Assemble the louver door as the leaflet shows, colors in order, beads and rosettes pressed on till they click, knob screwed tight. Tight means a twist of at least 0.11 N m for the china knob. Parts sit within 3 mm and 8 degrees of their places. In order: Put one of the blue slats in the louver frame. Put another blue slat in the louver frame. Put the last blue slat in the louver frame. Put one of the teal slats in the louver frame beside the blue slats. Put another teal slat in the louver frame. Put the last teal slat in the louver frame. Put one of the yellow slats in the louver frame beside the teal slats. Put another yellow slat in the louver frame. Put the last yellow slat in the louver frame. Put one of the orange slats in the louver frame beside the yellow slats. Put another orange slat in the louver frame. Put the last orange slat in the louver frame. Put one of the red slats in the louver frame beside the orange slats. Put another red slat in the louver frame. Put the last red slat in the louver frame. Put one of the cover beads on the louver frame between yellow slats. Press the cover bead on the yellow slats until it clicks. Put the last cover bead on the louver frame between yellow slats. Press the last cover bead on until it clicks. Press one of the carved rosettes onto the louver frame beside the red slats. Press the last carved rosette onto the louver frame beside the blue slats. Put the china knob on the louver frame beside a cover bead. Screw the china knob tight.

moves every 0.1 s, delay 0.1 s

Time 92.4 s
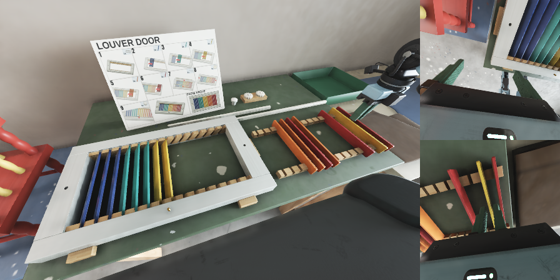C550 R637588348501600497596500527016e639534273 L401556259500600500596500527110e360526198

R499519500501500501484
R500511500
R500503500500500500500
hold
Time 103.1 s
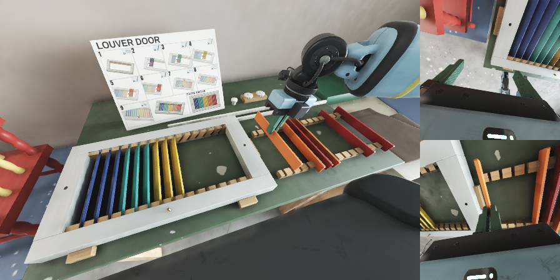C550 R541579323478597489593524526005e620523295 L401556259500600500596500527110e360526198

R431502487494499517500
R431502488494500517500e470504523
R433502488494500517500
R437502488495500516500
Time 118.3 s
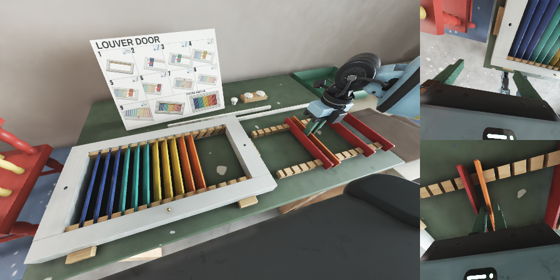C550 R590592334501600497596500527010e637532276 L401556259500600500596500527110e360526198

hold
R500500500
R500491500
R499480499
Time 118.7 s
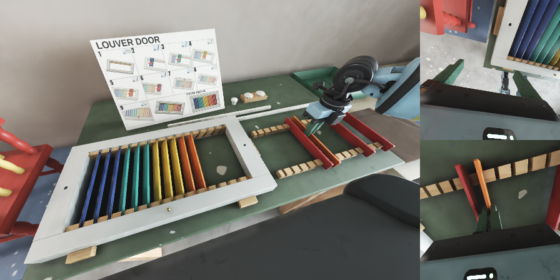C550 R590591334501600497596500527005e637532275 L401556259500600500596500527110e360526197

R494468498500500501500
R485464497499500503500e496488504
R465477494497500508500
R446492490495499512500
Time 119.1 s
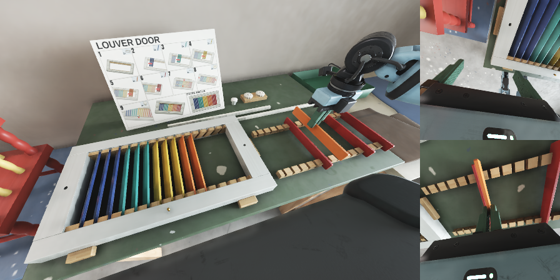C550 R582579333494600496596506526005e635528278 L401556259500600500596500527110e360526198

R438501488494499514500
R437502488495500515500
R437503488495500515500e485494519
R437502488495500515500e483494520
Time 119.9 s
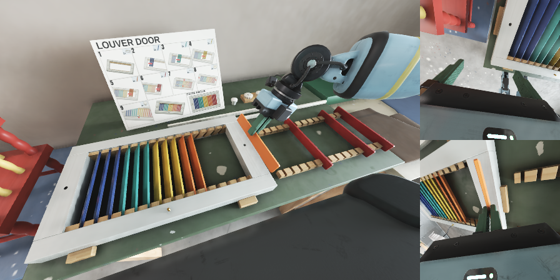C550 R527580322455587480584549523005e619524297 L401556259500600500596500527110e360526198

R441502489495500514500
R448504490496501512500
R462508492498500508500e481505514
R477510494499500504500
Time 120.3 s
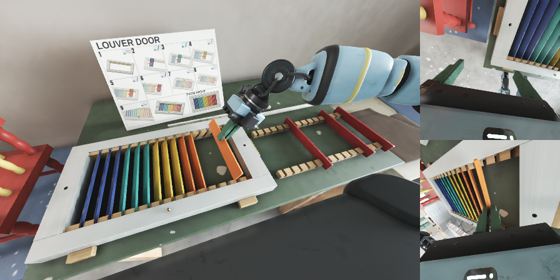C550 R505582318442577475575563520005e608527305 L401556259500600500596500527110e360526198

R490507497
hold
hold
hold
R499501501
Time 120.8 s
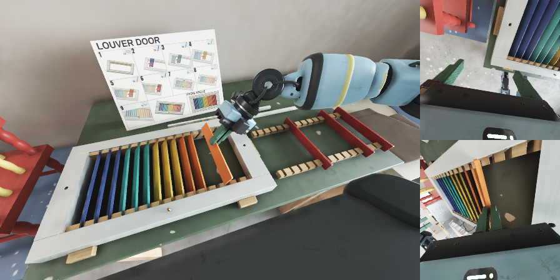C550 R503584317441577475574564519005e607528306 L401556259500600500596500527110e360526198

R498502500
R497503499
R497504499
R497504499
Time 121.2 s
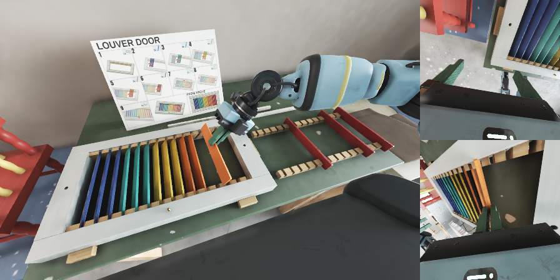C550 R502585317441577475574564519005e606528307 L401556259500600500596500527110e360526198

R497504500
R496504501500500501500
R496505500501501501500
R497504499502502501500
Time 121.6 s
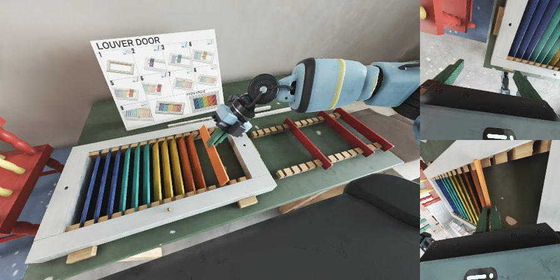C550 R500587317440576475574564519005e605529307 L401556259500600500596500527110e360526198

R497504499502502501500
R497504499502501500500
R497504499502501500500
R497504499
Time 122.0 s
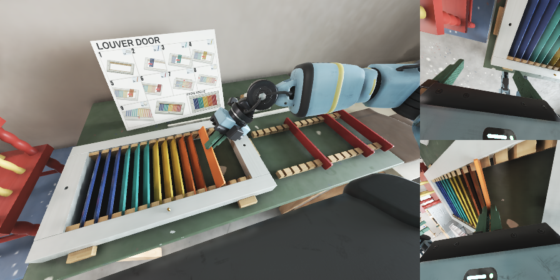C550 R499589316439577480574564519005e604529308 L401556259500600500596500527110e360526198

R497504499
R497505499
R496505499
R496505499
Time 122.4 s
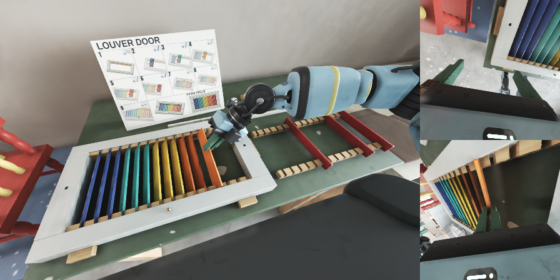C550 R497591316439576480574564519005e603530308 L401556259500600500596500527110e360526198

R497504499
R497504499
R497504499
R497505499
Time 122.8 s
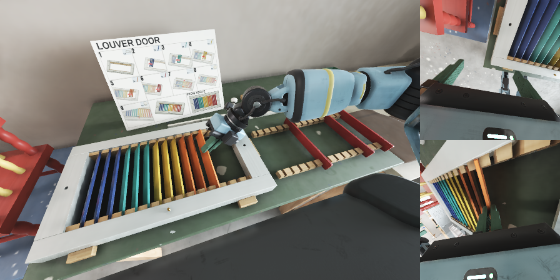C550 R496592315439576480574564519005e601530309 L401556259500600500596500527110e360526198

R496505499
R496505499
hold
hold
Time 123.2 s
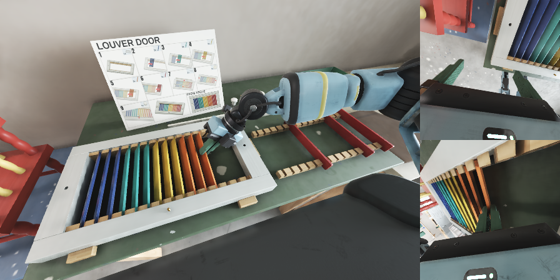C550 R494594315439576480574564519005e600531310 L401556259500600500596500527110e360526198

R500501500501500500511
hold
hold
hold
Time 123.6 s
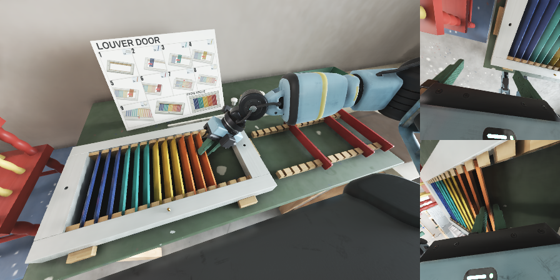C550 R494594315439577480574564520016e600531310 L401556259500600500596500527110e360526198

R500499500
R505493502
R513484504
R528478507500500497500
R543478510501500494500e529486481 Le500500500
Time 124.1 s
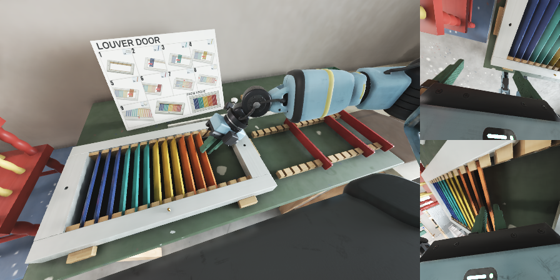C550 R498590316439577481574564520016e606529307 L401556259500600500596500527110e360526197

R554484512503500490500
R561492512504500486500
R565497513504500484500
R566498513504500484500
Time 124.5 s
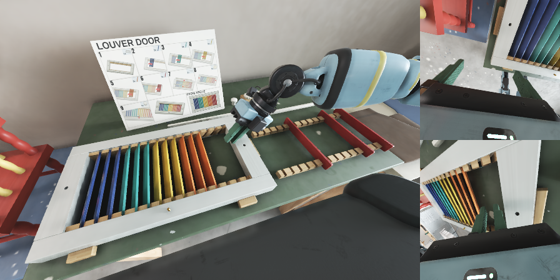C550 R519584321450585484582552522016e616525299 L401556259500600500596500527110e360526198

R567497513504500484500e522496477
R567497512504500483500
R567497513504500483500
R567497513504500483500
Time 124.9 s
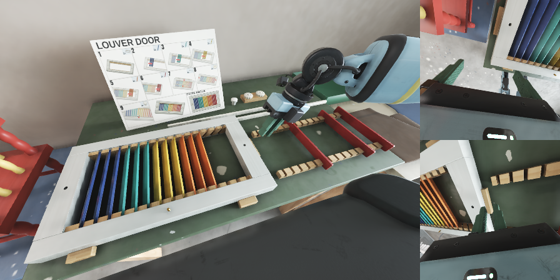C550 R551582326474596490593527525016e629525286 L401556259500600500596500527110e360526198

R565496513504500484500
R560496511504500485500
R545502509503500488500e508502488
R526511506502500493500
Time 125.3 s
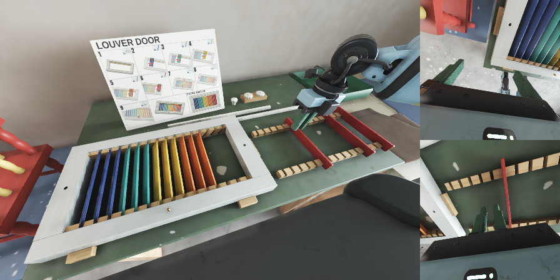C550 R578581331495600496596505526016e635527279 L401556259500600500596500527110e360526198

R512511503501499496500
hold
hold
hold
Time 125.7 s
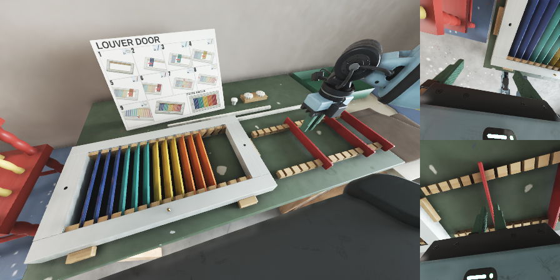C550 R583584332500600497596501527016e635528278 L401556259500600500596500527110e360526197

R500509500
R501519500
R501521500
R500518499501500500484
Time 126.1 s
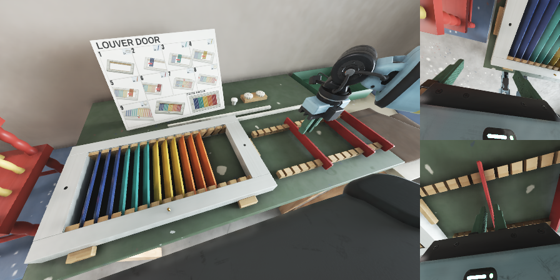C550 R583589332500600497596500527016e635530278 L401556259500600500596500527110e360526198

R500511500
R500504500
hold
R500499500
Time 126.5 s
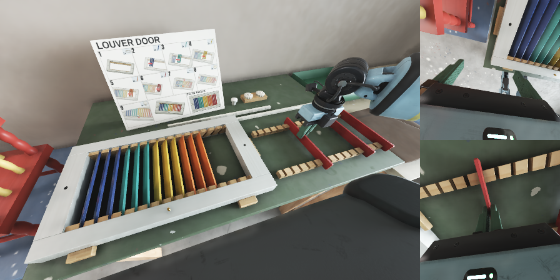C550 R583593332501600498596500527005e635530278 L401556259500600500596500527110e360526198

R500490500
R499479500
R493469498499500502500
R484464497498500504500
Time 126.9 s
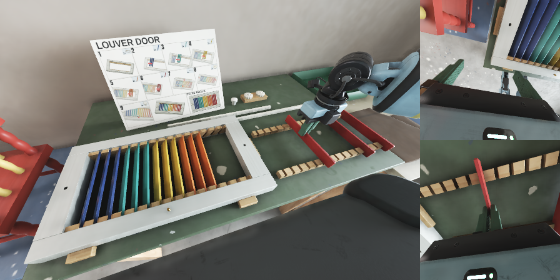C550 R582587332500600498596501527005e635529278 L401556259500600500596500527110e360526198

R465477494496500509500e491487511
R446494491494500514500
R438501490494500517500
R437502489494500518500
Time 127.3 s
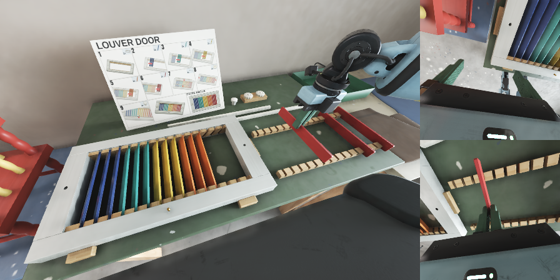C550 R565579329485598492595517526005e630525284 L401556259500600500596500527110e360526198

R438502489494499517500e484496519
R438503489494499517500e481498521
R437502490494500518500e480501521
R438502490494500518500e479504521
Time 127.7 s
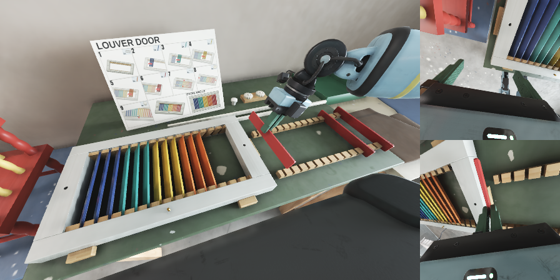C550 R538580324461590483587542524005e622524294 L401556259500600500596500527110e360526198

R442502490494500516500e479505520
R449504490495500514500e478507519
R463508492497500510500
R478510495499500505500
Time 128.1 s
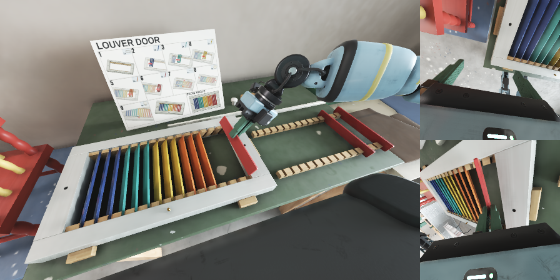C550 R514581320443578476576562520005e613526301 L401556259500600500596500527110e360526198

R490508497
R497503499
hold
hold
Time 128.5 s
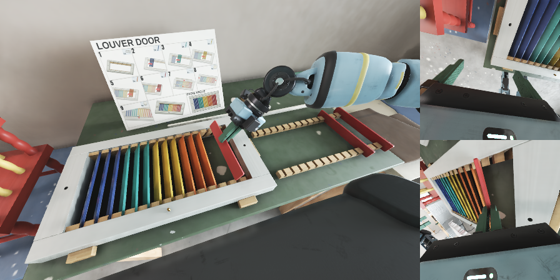C550 R510584319441577476574564520005e612527303 L401556259500600500596500527110e360526198

hold
R498501500
R497503499
R497504499
R497504499
R496504500
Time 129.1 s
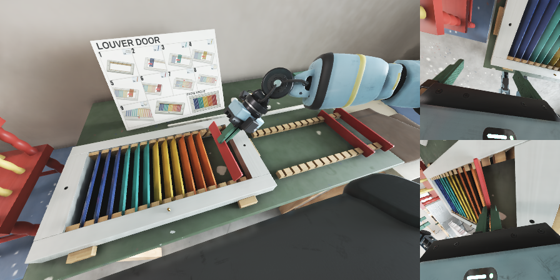C550 R509585319440577476574564520005e611528303 L401556259500600500596500527110e360526198

R496504500
R497505500501501501500
R497505500502502501500
R497504500502502501500
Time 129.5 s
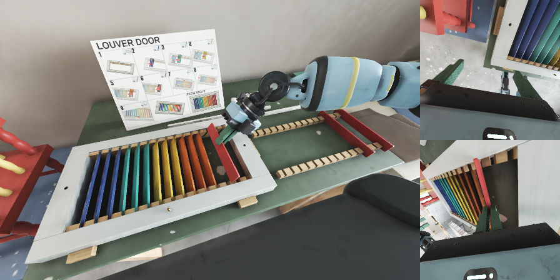C550 R507586319440576476574564520005e610528304 L401556259500600500596500527110e360526198

R496504500
R496504499501501500500
R496504499501501500500
R496504500
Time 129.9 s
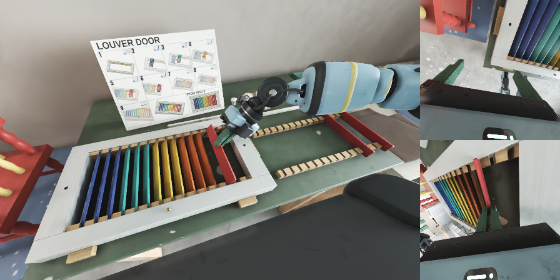C550 R506588318439577480574564519005e609529304 L401556259500600500596500527110e360526198

R496505500
R496505500
R497504500
R497504500
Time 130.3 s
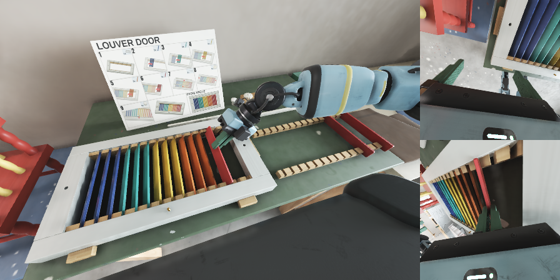C550 R504590318439577480574564519005e608529305 L401556259500600500596500527110e360526198

R496505500
R496505499
R496504499
R496504499
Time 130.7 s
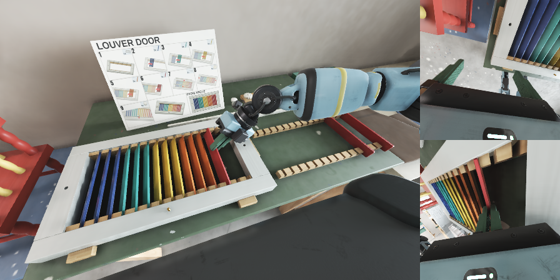C550 R503592317439577480574564519005e607530306 L401556259500600500596500527110e360526198

R496505500
R497504500
hold
hold
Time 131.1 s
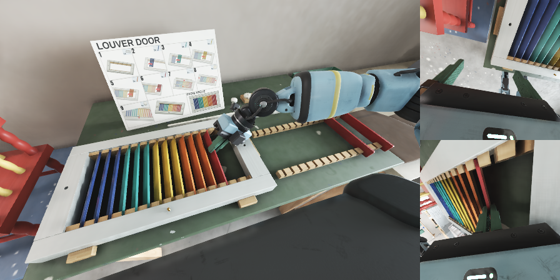C550 R501594317439576480574564519005e606530307 L401556259500600500596500527110e360526198

R500500500500500500511
hold
hold
R500500500
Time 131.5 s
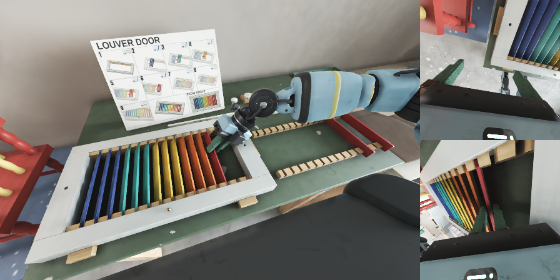C550 R501594317439576480574564519016e606530307 L401556259500600500596500527110e360526198

hold
R505493502
R513484504
R527478508501500498500
R541478510501500496500e527490480 Le500500500
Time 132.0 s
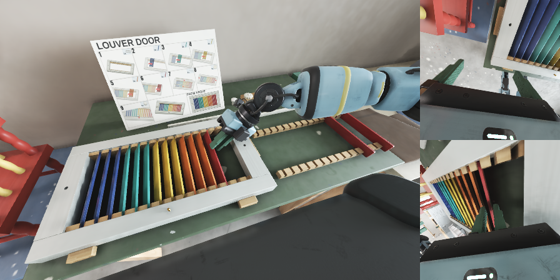C550 R505590318439577480574564519016e608529305 L401556259500600500596500527110e360526197

R551484512502500494500e530493476
R558493513502500491500e529497475
R561499513502500489500e527500475
R561499513503500489500e523501476
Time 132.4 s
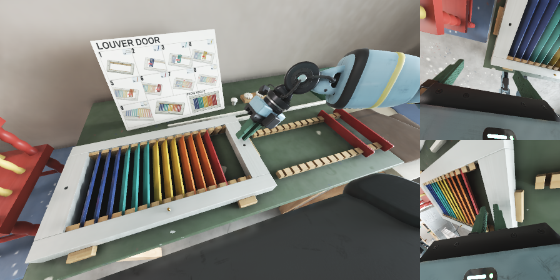C550 R532584324449584483582554522016e624527293 L401556259500600500596500527110e360526198

R562499513503500489500e521501476
R562499513503500489500
R561499513503500489500
R562499514503500489500
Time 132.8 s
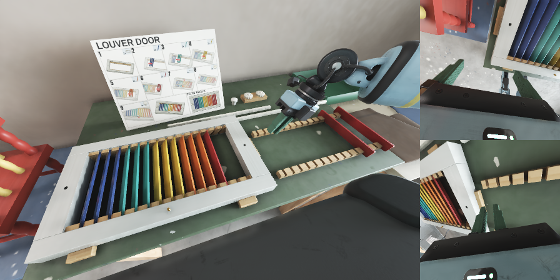C550 R559583330463592488589539524016e633528282 L401556259500600500596500527110e360526198

R561498514503500489500
R562498514502500488500
R562498513502500488500
R562498513503500489500
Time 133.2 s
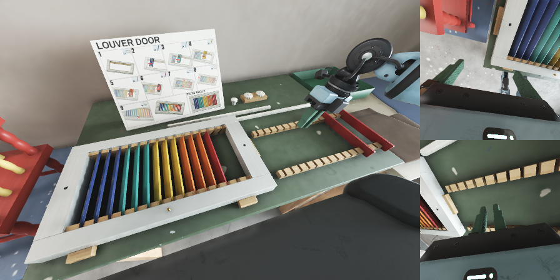C550 R585582335478597491594524525016e637531275 L401556259500600500596500527110e360526198

R562498514503499489500
R562498514503499489500
R559499513503500489500
R554499512503500489500
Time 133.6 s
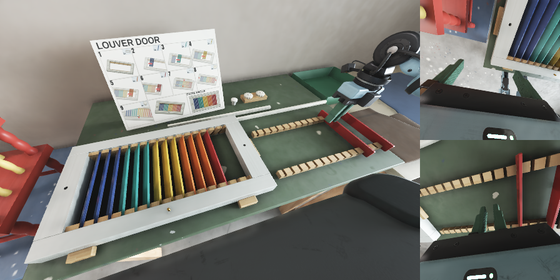C550 R612581341493600496596508527016e639533271 L401556259500600500596500527110e360526198

R538504508502500492500
R522511505
R510510503501500498500
R503505501
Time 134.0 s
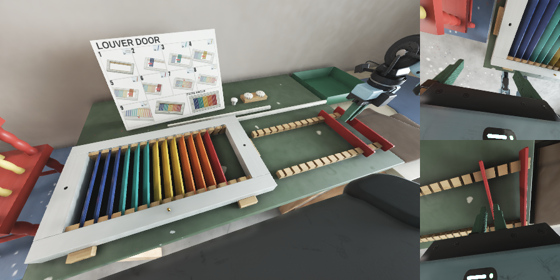C550 R623583343499600497596501527016e640534270 L401556259500600500596500527110e360526198

R500501500500500499500
hold
hold
R500508500
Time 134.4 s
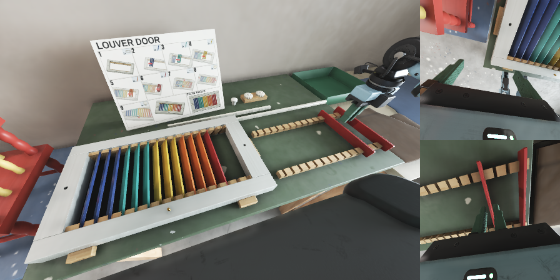C550 R623584343500600498596500527016e640534270 L401556259500600500596500527110e360526198

R499517501
R499520501
R499519501500500500484
R500512500
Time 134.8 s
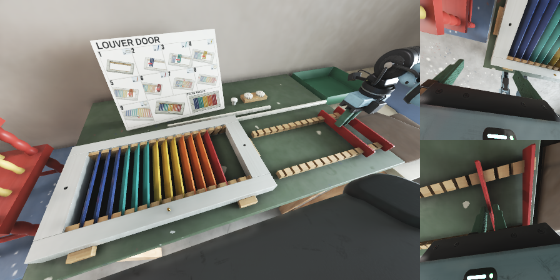C550 R623592344501600497596500527007e640535270 L401556259500600500596500527110e360526198

R500504500
hold
hold
R500494500
R500483499
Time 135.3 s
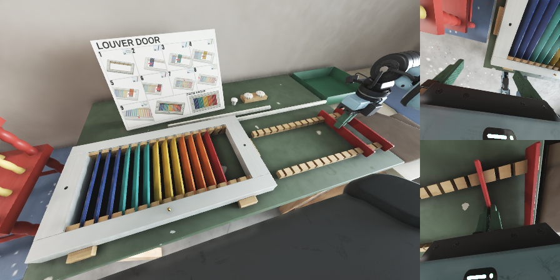C550 R623592344501600497596500527005e640535271 L401556259500600500596500527110e360526198

R493470498500500502500
R484463496499500503500
R465473493497500506500
R446491489496500510500
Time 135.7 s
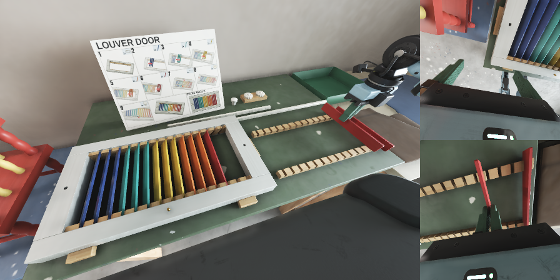C550 R620581343498600497596502527005e639533271 L401556259500600500596500527110e360526198

R437501487496500512500
R435502486495499512500
R434502486495499513500e493494512 Le500501500
R433502486495500513500e491493514
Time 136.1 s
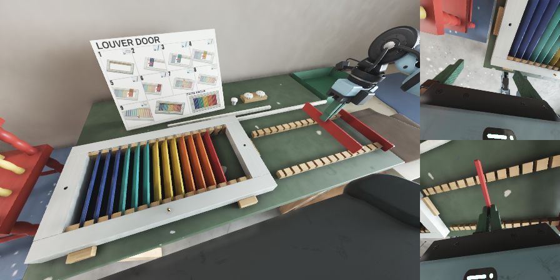C550 R591579337481598490594521527005e637532276 L401556259500600500596500527110e360526198

R434501487496500513500e491496515
R434502486496500513500e488496517
R434502486495500513500
R435501487495500512500
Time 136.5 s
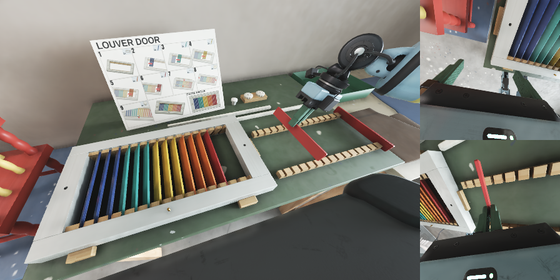C550 R565579332465593485589537525005e633530281 L401556259500600500596500527110e360526198

R435501487496500512500
R434501486496500513500
R437501487496500513500e480501523
R442503488496500511500e478500522
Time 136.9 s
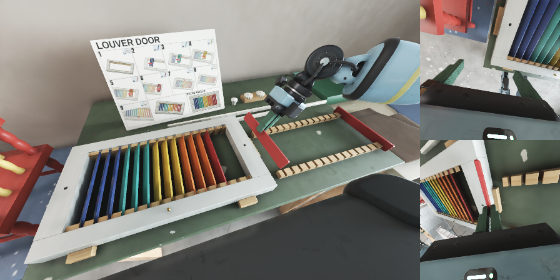C550 R534580325448583478580556521005e623530294 L401556259500600500596500527110e360526198

R456507491498500508500
R473511493499500504500
R487508496
hold
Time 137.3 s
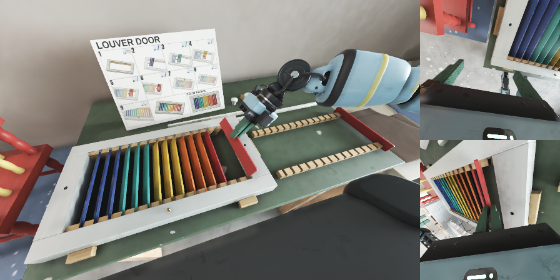C550 R517583321441577475574564520005e617531299 L401556259500600500596500527110e360526198

hold
hold
R499501500
R498502500
R497504500
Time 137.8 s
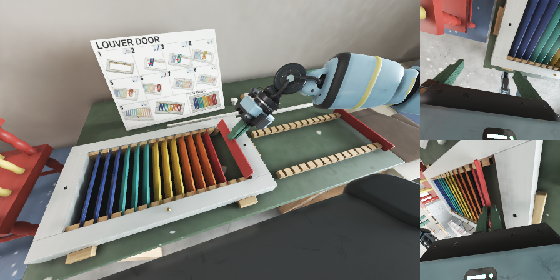C550 R517583321441577475574564520005e617531299 L401556259500600500596500527110e360526198

R497504500
R497504499
R497504500
R496504500
